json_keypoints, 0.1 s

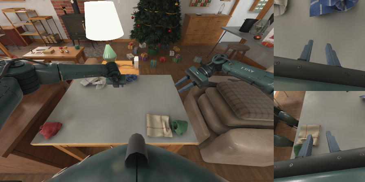R 497 -222 958, -17 78 -61, 98 21 0, 36. L 617 120 867, 46 1 -89, 1 -100 0, 34. Base. Head 0 45. Camera 111 0 1320, 71 0 -71, 0 -100 0
{"right": {"points": [517.5, -315.1, 1030.4, 470.1, -227.7, 957.7, 524.6, -216.0, 957.6]}, "left": {"points": [561.6, 119.5, 973.9, 617.0, 93.0, 867.3, 616.6, 147.2, 867.5]}, "base": [0.0, 0.0, 0.000], "head": [-0.001, 0.786]}

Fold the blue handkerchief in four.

{"right": {"points": [518.8, -303.4, 1013.7, 473.6, -206.4, 952.7, 528.5, -197.0, 952.3]}, "left": {"points": [577.6, 132.4, 961.2, 637.5, 106.0, 857.1, 637.2, 160.2, 857.2]}, "base": [0.0, 0.1, 0.000]}
